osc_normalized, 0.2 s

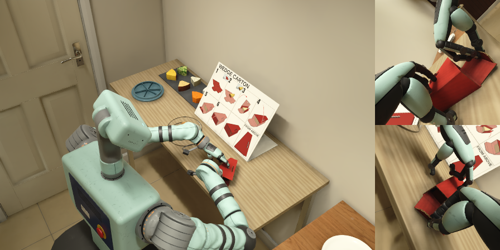R 454 -5 22, -3 -1 -100, 96 28 -3, 0, tips 12 31 104, 14 40 105, 4 41 104. L 537 44 36, 16 -34 -93, -23 90 -37, 43, tips 13 -1 100, 13 -78 101, 5 -37 62. Base. Camera -286 -695 1249, 49 57 -66, 75 -66 -2

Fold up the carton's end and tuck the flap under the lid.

[0.021, 0.003, -0.011, 0.000, 0.000, 0.000, 1.00, 0.000, 0.000, 0.000, 0.000, 0.000, 0.000, 0.000, 0.000, 0.000, 0.000, 0.000, 0.000, 0.000, 0.000, 0.000, 0.29, 0.000, 0.000, 0.000, 0.000, 0.000, 0.000, 0.000, 0.000, 0.000, 0.000, 0.000, 0.000]
